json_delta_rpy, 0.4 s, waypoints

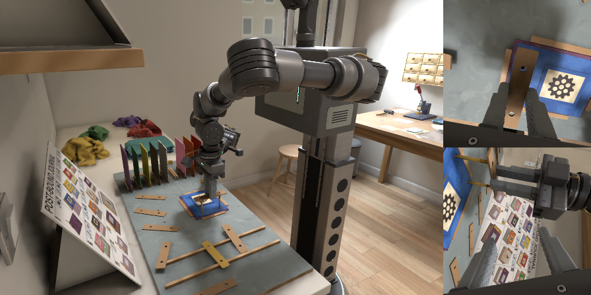R 413 -58 959, 75 66 -6, -22 34 91, 54. L 457 65 906, 1 0 -100, 0 -100 0, 23. Base. Camera 790 785 1371, -43 -83 -36, -88 47 -1

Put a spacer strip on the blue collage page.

{"right": {"position": {"x": 0.0, "y": 0.0, "z": -0.2}}, "left": {"position": {"x": 0.2, "y": 0.4, "z": -6.0}, "grip": 0.00}}
